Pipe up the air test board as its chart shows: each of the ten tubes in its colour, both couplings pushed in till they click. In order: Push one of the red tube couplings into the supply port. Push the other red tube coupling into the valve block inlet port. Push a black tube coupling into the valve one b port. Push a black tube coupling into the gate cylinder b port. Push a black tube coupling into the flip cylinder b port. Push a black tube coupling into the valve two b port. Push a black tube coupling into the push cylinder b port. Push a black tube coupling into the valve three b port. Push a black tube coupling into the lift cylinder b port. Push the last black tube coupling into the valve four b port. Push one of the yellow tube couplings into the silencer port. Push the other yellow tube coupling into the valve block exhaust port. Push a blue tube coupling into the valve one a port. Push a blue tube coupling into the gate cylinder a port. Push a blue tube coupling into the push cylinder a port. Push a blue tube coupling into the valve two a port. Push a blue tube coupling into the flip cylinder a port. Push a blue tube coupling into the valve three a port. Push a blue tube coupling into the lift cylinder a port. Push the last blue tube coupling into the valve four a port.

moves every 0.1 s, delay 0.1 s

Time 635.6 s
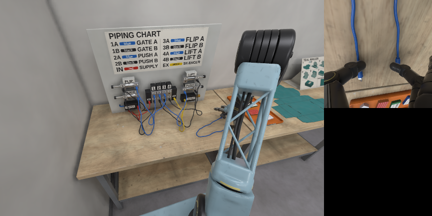C539 R618678425506597525470478593057t500458666i530624657m500539668r470625657e565529342 E484540

R500489501t500510492m500491492
R500482503498501499500t500509495m500490496
R499477508495501497500t500507498m500490499
R498474516493501496500m500495500
R498477522492502495500t500503501m500496500
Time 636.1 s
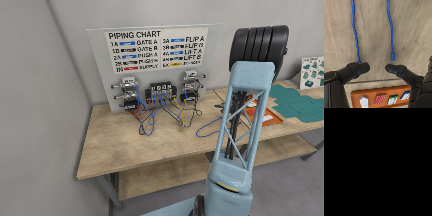C539 R617668428510598520471484594032t500470657i530624657m500525660r470625657e557528342 E484540

R497483526492502495500t500503501
R496490524493501496500t500503501m500499499
R497495518t500506499i500497503m500494497r500497503
R498498510t500502500i500501500m500499500r500499500
R499499504t500502499i500499501m500496499r500499501
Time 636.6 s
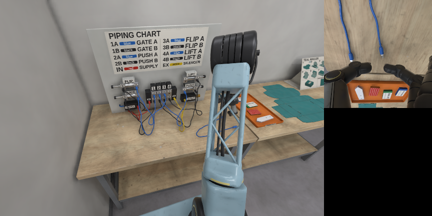C539 R616663438515598510472494596023t500475657i530624658m500521659r470624658e550534350 E484540

Rt500500501i500501499m500502502r500501499
Rm500502501r500504496
Ri500503497r500503497
R499503501500498499500r500503497
R498507501501495498500
R496513502502492498500r500504496
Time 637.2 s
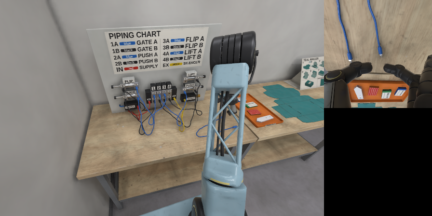C539 R616664439516598511470494595025t500475658i530622659m500523660r470622659e550534351 E484540

R495518502504489497500
R495519503504488496500
R495515502503490497500
R497509502503494498500r500503497
hold
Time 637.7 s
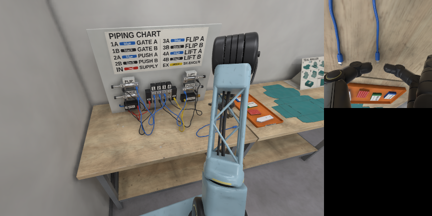C539 R613673440518596519453491588025t500475658i530622659m500523660r470622659e552534351 E484540

hold
Rr500505496
hold
Rr500503497
hold
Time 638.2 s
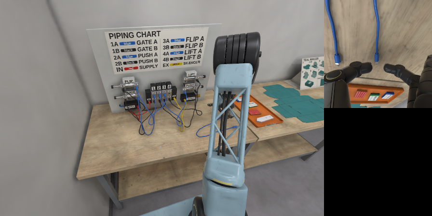C539 R613673441519596521452490587025t500475658i530622659m500523660r470625657e552534350 E484540

R500501500
hold
hold
hold
R500505499502500496500
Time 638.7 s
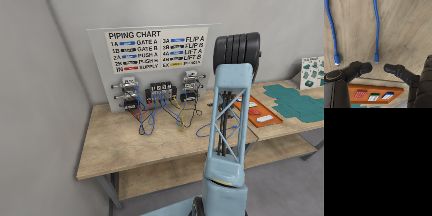C539 R613673441518596521452490587025t500475658i530622659m500523660r470625657e552534351 E484540

R499511499504500492500
R497517498506500489500
R498518499506500489500
R498514499504500493500
R499508500
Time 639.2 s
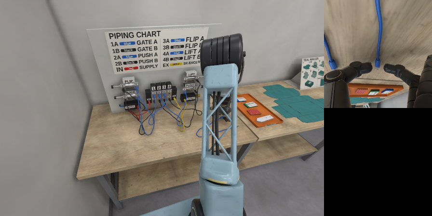C539 R613681440533590529450490586025t500475658i530622659m500523660r470625657e542537354 E484540

R501506499
R500505500500500499500
R499503500
hold
hold
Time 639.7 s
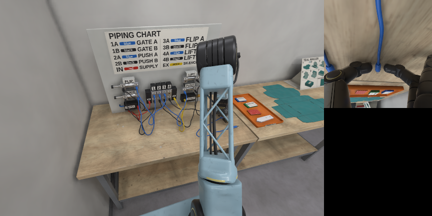C539 R613683440534590529451491586025t500475658i530622659m500523660r470625657e541538356 E484540

Rt500502500i500503497m500498500
Rt500505500m500495500
R500500500
Rt500504500i500503497m500495500
Rt500503500m500495500
Rt500503500m500495500
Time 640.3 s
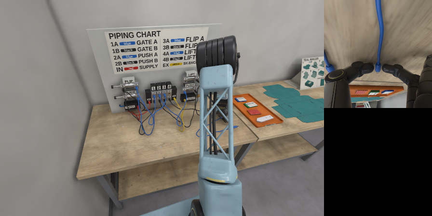C539 R613683440534590529450491586015t500479658i530621660m500518660r470625657e541538356 E484540

Rt500504500m500495500
Rt500504499m500495500
Rt500504499m500495500
Rt500502498i500503497m500495497r500499501
Rt500508495i500500499m500486491r500494505
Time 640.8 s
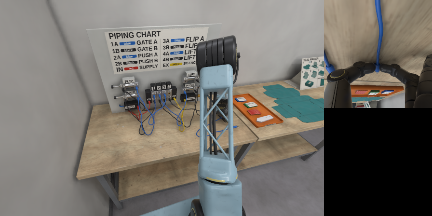C539 R613683440534590529450491586007t500483659i530621660m500513661r470625657e541538356 E484540

Rt500514490i500497503m500477483r500493506
Rt500516489i500494505m500475482r500493506
R500501500t500517489i500494505m500473482r500492506
R500502500i500492506r500492506
Rt500517489r500492506
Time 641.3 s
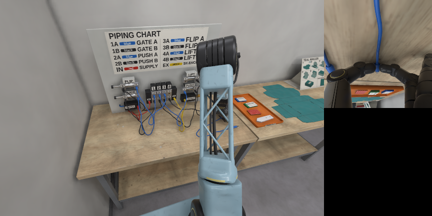C539 R613683441534590529451490586006t500483658i530616664m500512660r470615665e542538356 E484540

R500503500i500493505m500473481r500492505
Ri500493505r500492505
R500504499r500492505
Rr500492505
hold
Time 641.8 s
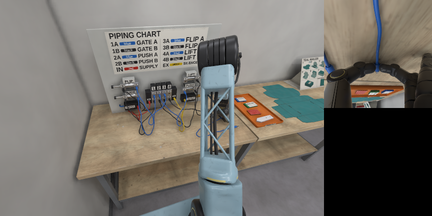C539 R613683441533589530451490586006t500483658i530614666m500512660r470604672e542538356 E484540

hold
R501503500
R501500500
R500494499
R501486499
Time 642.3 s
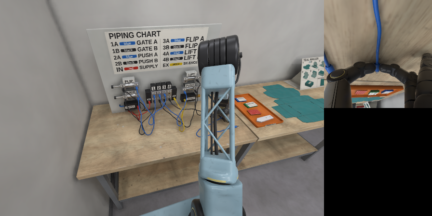C539 R613682440533590530451490586006t500483658i530611668m500512660r470599675e542537355 E484540

R500475499499499499500t500516490i500496502m500475483
R497467498500498500500t500513492i500497502m500480487r500499500
R494460493500496500500t500510495i500495503m500485491r500498501
R491457487500493500500t500508495i500494503m500486492e498473465
R486457481499489501500t500510494i500498501m500484490e503470457
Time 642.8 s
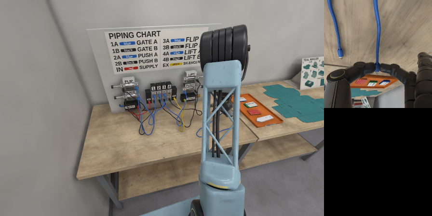C539 R610663437532589532445490583006t500483659i530604673m500512660r470597676e540526342 E484540

R481458477500487501500t500512493i500499500m500481488
R479460475500485502500t500514492i500498501m500479486r500501499
R476462475499483502500t500515491m500476484
R473466477499481502500t500517489i500497501m500474481
R467472479499479502500m500473480r500499500
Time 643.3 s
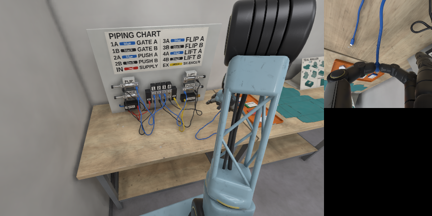C539 R598642425519590539423489563006t500483659i530600674m500512660r470598675e545511313 E484540

R461479483499475503500i500498501r500498501
R456485487499473503500i500496502r500497501
R455487496499473503500
R455488504499474503500
R459487516499478503500
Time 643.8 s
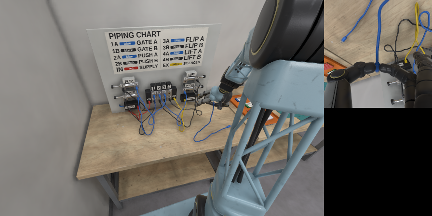C539 R575633420497591542403487520006t500483659i530596676m500512660r470595676e548507299 E484540

R462485525499481502500
R464483533498483502500
R466483537499484502500
R468484538499486502500
R471486537499488501500
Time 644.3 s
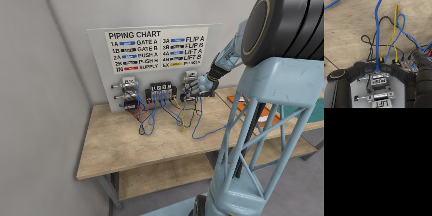C539 R555624437482591536402485490006t500483659i530595676m500512660r470595676e548510309 E484540

R475492537500490501500t500516489i500499500m500475482r500499500
R481498536500493501500t500513492i500497501m500479487r500497501
R486504533501496501500t500512493m500481488r500498501e499513529
R490508529t500511493m500482489
R494507523t500512493m500481488
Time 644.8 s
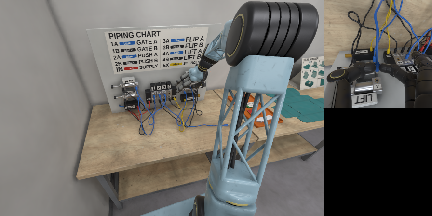C539 R545623455477592533404484478006t500483659i530593677m500512660r470593677e549517325 E484540

R497505518t500513492i500501500m500479486r500501499
R498503511
R498501506500500500500t500510494i500498500m500485490r500499500
R500500502t500508495i500499500m500486492r500500501
hold
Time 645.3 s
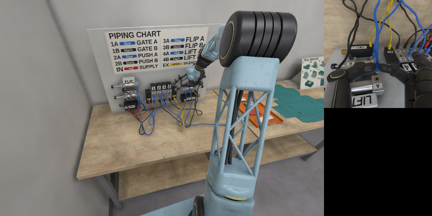C539 R544625461477592533404484478006t500483659i530592677m500512660r470593677e549520331 E484540

Ri500502499r500501500
hold
R500499500
R499497502501500501500
R499494505503501501500
R500492506503501501500
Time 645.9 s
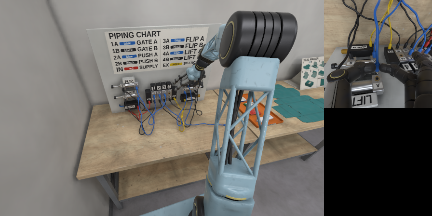C539 R544624461476591535404483478006t500483659i530594676m500512661r470593677e549519330 E484540

R499492505503501501500
R499496505
R499500504
hold
hold
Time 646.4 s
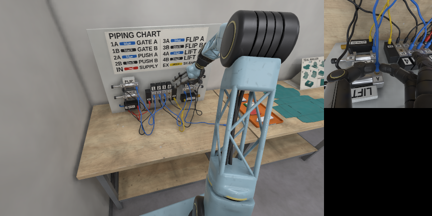C539 R543622464476589538404483479006t500483659i530594676m500512661r470594677e549519330 E484540

hold
hold
hold
R500500500
hold
hold
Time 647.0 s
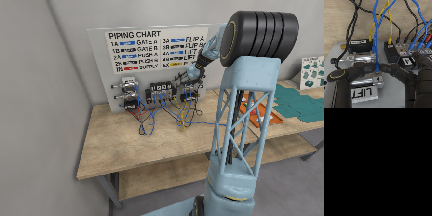C539 R543622464476589538404483479006t500483659i530594676m500512661r470594677e549519330 E484540

R499501501499499500500
R499502503
R499502504
R499501504500500501500
R499500503
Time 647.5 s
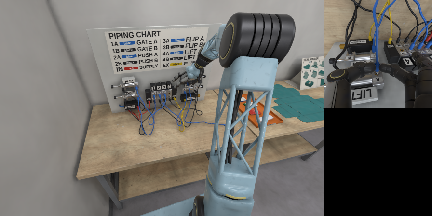C539 R543623466475590537404482478006t500483659i530594676m500512661r470594677e550520332 E484540

R499501504
R499500503
R499499503t500510494i500501500m500483489r500501499
R499498503t500512493m500481487
Rt500513492m500478485
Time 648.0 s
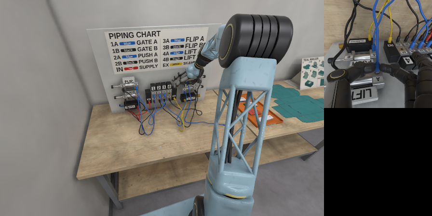C539 R542623467475590537404482478006t500483659i530595676m500512661r470594676e550521333 E484540

Rt500515491m500476483
Rt500517490m500474481
Rt500517489m500473480
R499499503499500499500
R499500505
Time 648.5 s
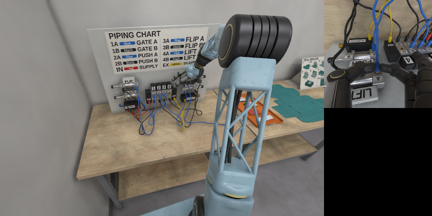C539 R542623467475590536404482479006t500483659i530595676m500512660r470594676e549522334 E484540

R498500507
R498499508
R498500509
R498500509
R498500507
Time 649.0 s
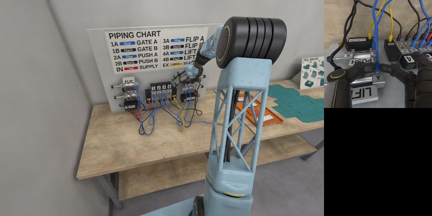C539 R542623470476590536404483478006t500483659i530595676m500512660r470594676e549523336 E484540

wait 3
R499501503t500513492m500479486
Rt500505497m500492496
R500501501t500499500m500500501
R500501499m500501500
R500501497t500499500
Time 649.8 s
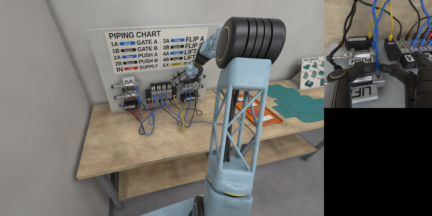C539 R542622470476590536404483478006t500482659i530595676m500512660r470594676e549522336 E484540

R501499494t500498500m500502500
R502496489t500496500m500504500
R503492484t500493500i500510495m500508500r500510495
R505486477t500492500i500517491m500510500r500517491
R508481471t500501500i500520488m500501500r500517491
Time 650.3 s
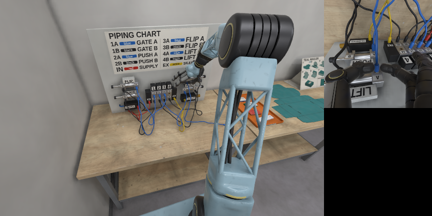C539 R543620464476590536404483478017t500478659i530599674m500518660r470599674e549518329 E484540

R512480464499499499500t500500499i500516489m500501500r500516490
R515482460498499498500t500498499i500513490m500503500r500514490
R519487458497500497500t500493500i500510492m500508500r500511491
R523492456496500496500t500490500m500511500r500507494
R526496455496499495500t500488501m500512500
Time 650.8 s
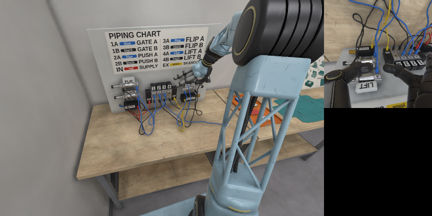C539 R551612443479591534403486478028t500473658i530622659m500525660r470622660e548510309 E484540

R527498455496499495500t500488506m500512505r500502498
R527498455495500495500t500489509i500501499m500510509
R527498455495500494500
R527498455496500494500m500503504
R527498456496500495500t500498502
